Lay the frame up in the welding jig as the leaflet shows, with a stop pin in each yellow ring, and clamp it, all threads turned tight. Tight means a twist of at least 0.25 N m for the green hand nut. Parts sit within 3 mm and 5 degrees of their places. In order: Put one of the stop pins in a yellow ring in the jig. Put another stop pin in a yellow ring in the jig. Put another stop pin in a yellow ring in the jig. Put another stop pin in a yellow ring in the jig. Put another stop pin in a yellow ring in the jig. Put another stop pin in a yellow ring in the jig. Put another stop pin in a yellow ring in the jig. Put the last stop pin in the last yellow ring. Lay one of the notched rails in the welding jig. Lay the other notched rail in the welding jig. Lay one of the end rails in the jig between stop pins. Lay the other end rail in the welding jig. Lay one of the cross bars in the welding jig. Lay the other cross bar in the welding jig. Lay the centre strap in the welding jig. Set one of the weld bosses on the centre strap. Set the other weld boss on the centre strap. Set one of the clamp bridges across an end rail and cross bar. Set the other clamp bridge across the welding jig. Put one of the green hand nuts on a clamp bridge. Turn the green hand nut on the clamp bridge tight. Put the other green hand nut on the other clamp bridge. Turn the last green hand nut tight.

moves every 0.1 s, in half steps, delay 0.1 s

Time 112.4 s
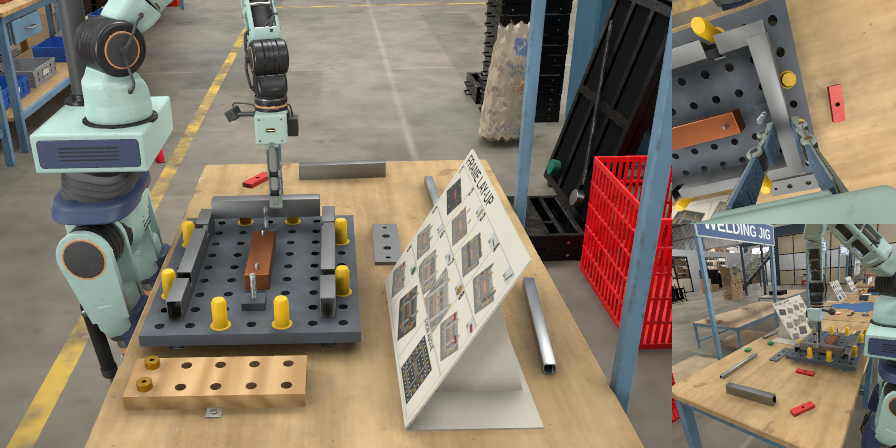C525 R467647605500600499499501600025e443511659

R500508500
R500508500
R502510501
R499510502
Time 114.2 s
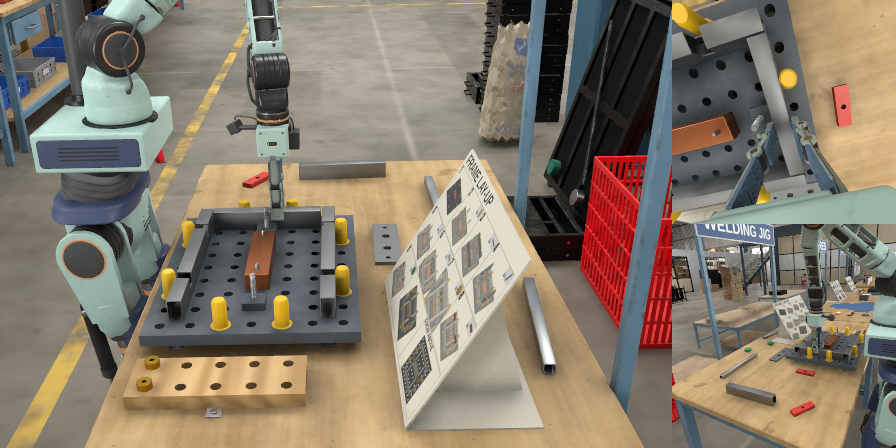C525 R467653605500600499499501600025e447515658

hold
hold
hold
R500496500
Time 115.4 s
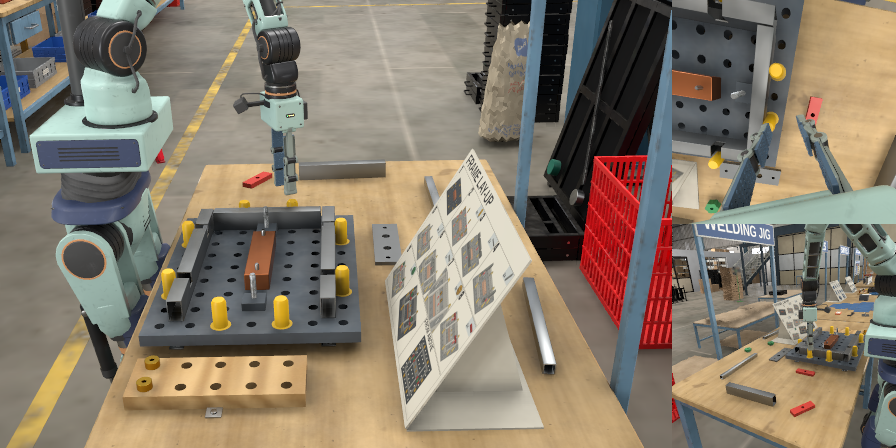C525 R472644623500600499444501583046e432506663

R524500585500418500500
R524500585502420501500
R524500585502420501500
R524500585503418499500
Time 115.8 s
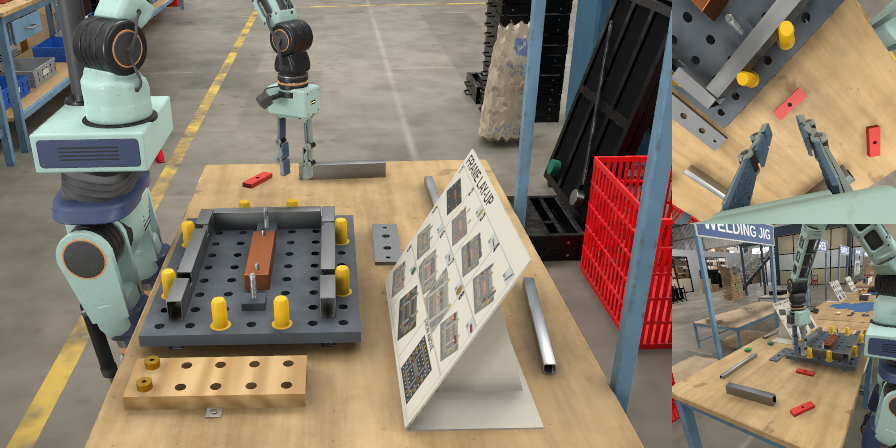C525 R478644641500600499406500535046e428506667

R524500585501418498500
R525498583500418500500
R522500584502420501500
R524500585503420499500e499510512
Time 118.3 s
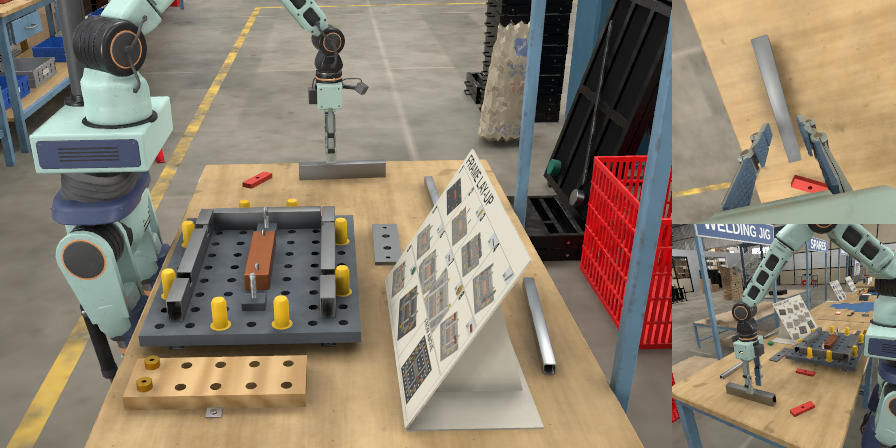C525 R496659700501600500505500400046e439526679

R504532501
R503516499500502500468
R500506500
hold
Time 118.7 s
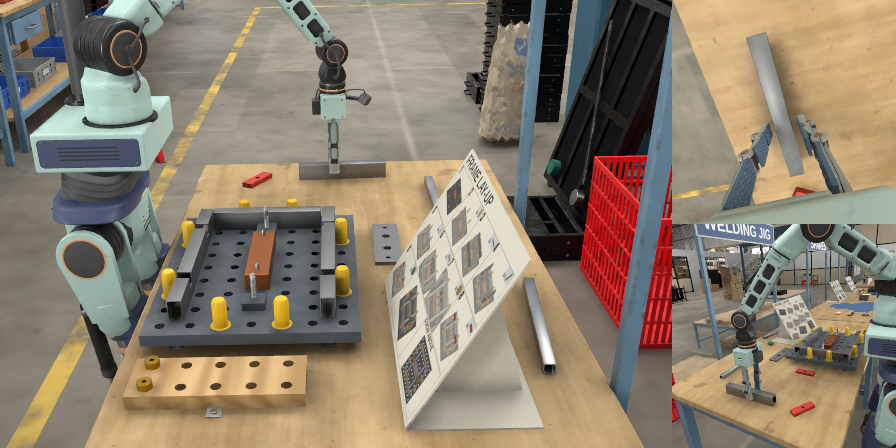C525 R497664700500600499504499400041e441529681

hold
hold
hold
R500498500
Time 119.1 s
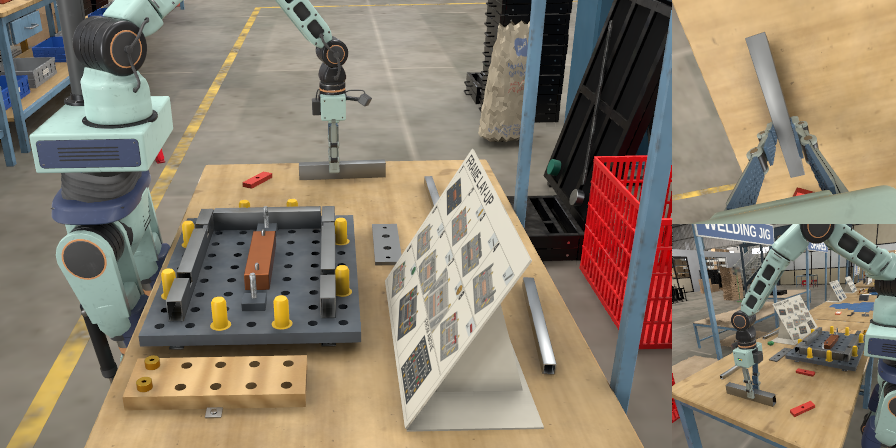C525 R497665700500600499504499400025e441529681

R500488500
R498472499
R501442498
R499416494
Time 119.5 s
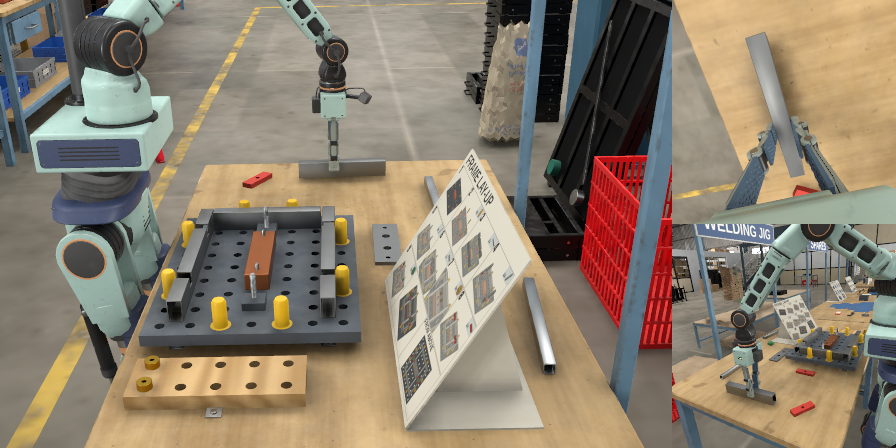C525 R496661700500600499504499400025e439525679

R497394486
R494388474
R490400447
R483420423
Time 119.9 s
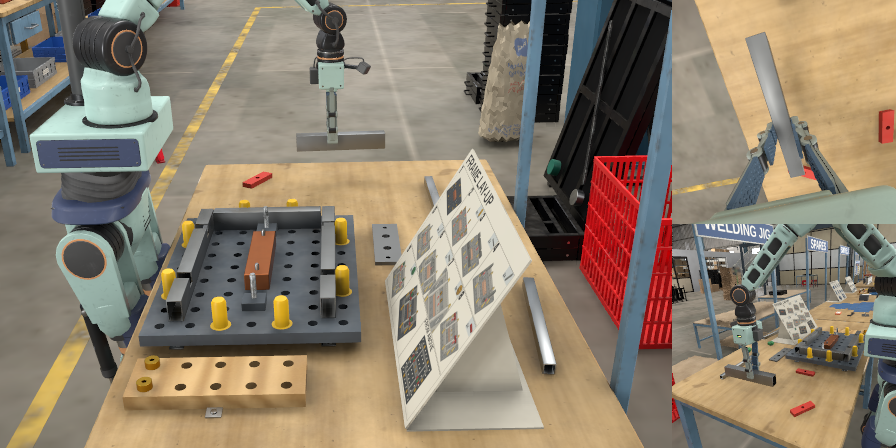C525 R496641697501600500504500400025e433514674

R479454398
R475482385e485462448
R473498381499500502500
R473498381499502502500
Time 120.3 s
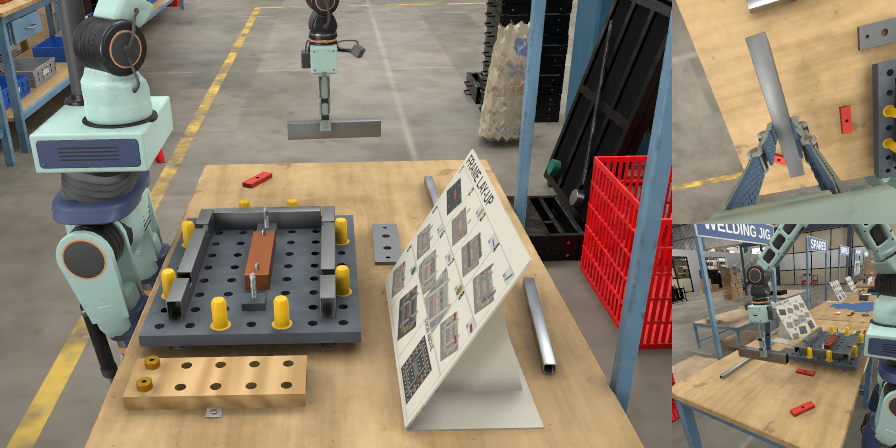C525 R491631676500600500504500400025e427502661

R473498381
R474498382499500502500
R474498382
R474498382499502502500
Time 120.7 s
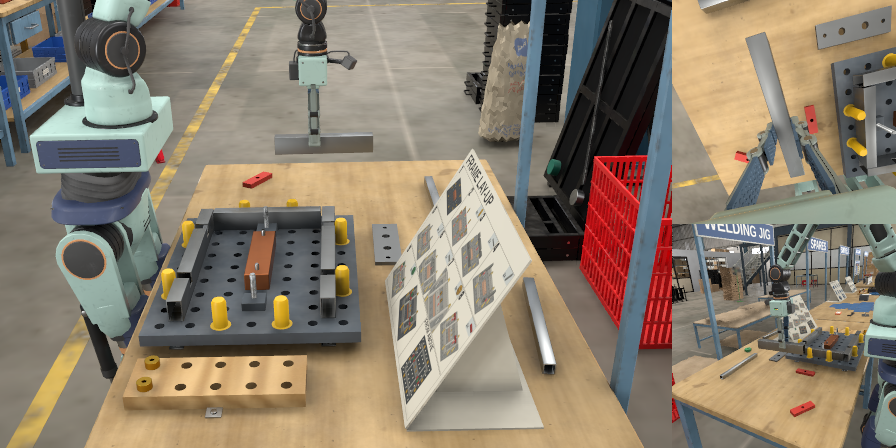C525 R486631650499600500503500400025e426496649

R472498383
R473498381
R473496384
R474496382e505498465
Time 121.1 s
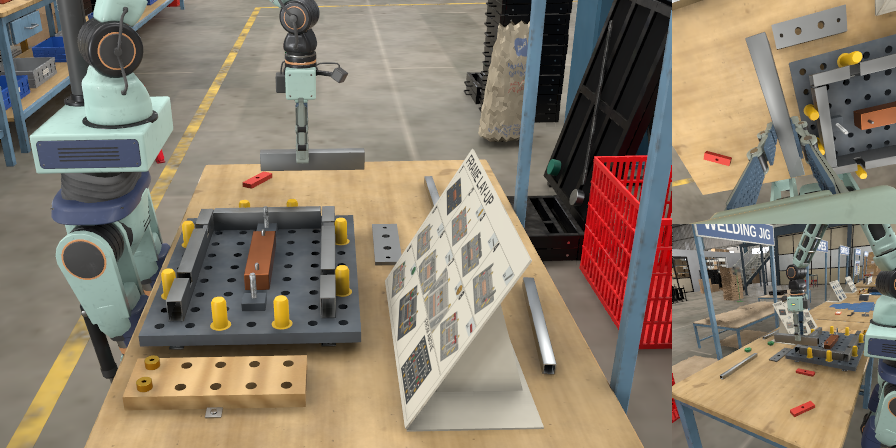C525 R480631624498600500502500400025e426493637

R474498382497502501500e511500464
R474498382e512504458
R474498380e510504454
R473498384499500502500
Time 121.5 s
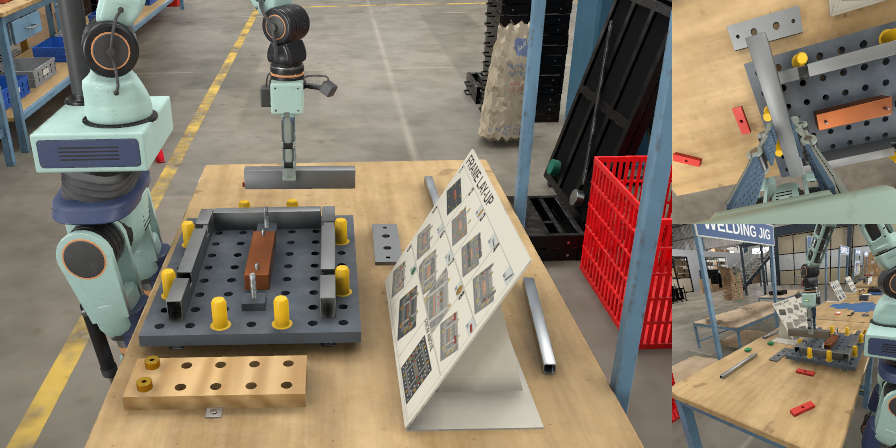C525 R473631595498600500502500400025e429493625

R473498384
R473498381
R474496380498502499500
R473496384
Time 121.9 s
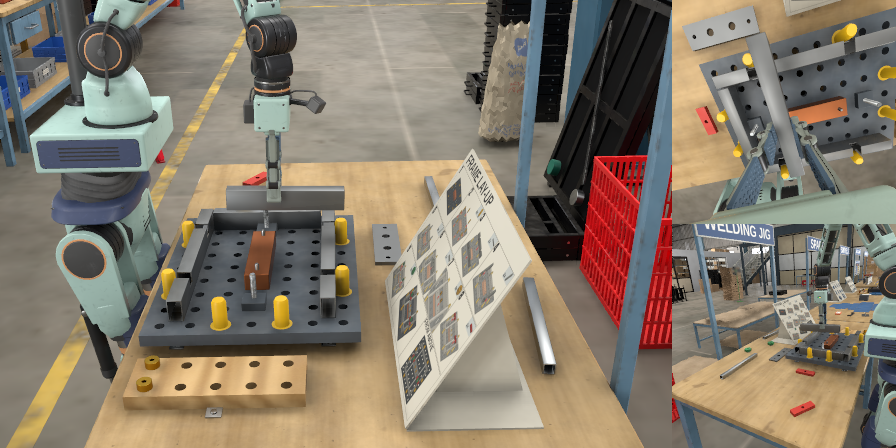C525 R468631572496600500502500400025e432495616

R474498382497502501500
R473498381
R473498381
R473500384
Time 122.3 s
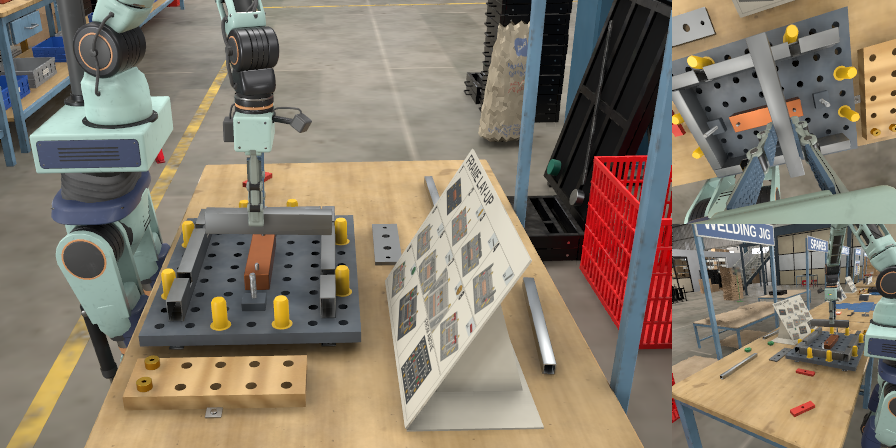C525 R461631543496600500501500400025e436501598

R477510389e520540436
R478524399497502501500e523546436
R485540434
R493544471
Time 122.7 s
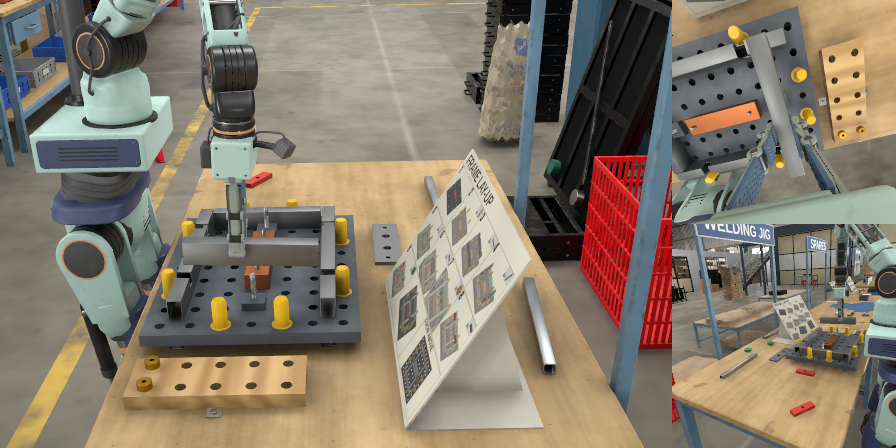C525 R456635520495600500500500400025e441510584

R500532493
R501514498
R500504500
hold
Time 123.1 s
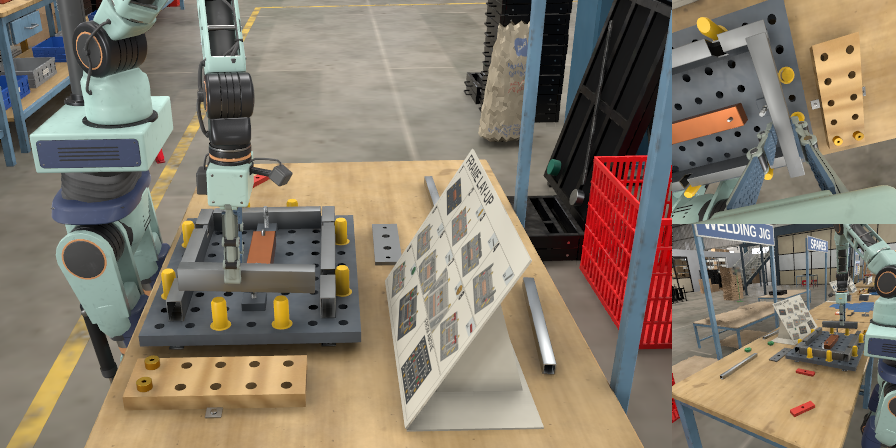C525 R455641517495600499500499400025e442513582

R501496503
hold
hold
hold
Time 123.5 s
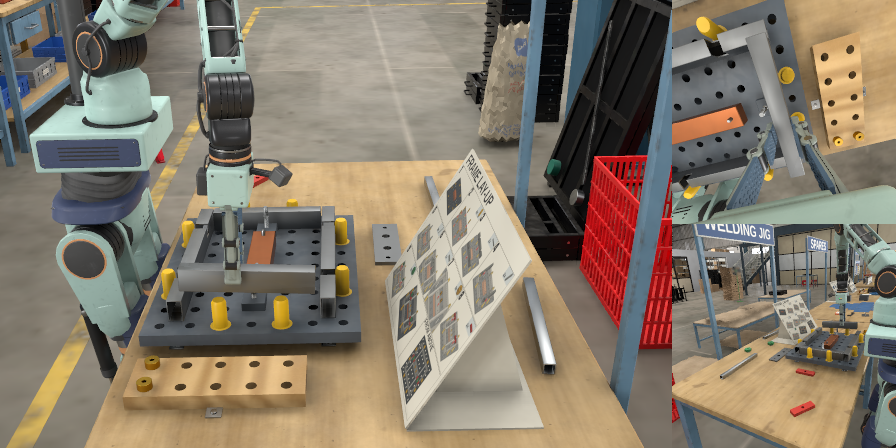C525 R456641518495600499500499400025e442513582

R500500500
R502504501
R502508501501498498500
R504508501
R507506500
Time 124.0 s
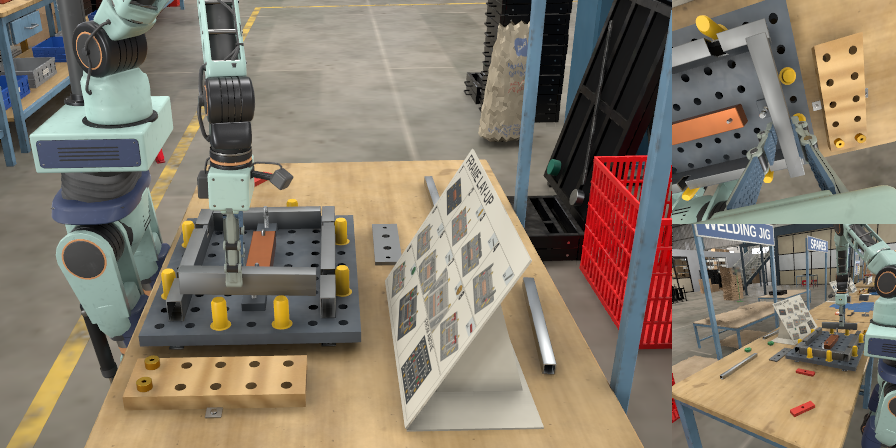C525 R456643518496600500501500400025e442514581

R509504501
R504504501501500498500
R500506500501500496500
R498508499500500493500
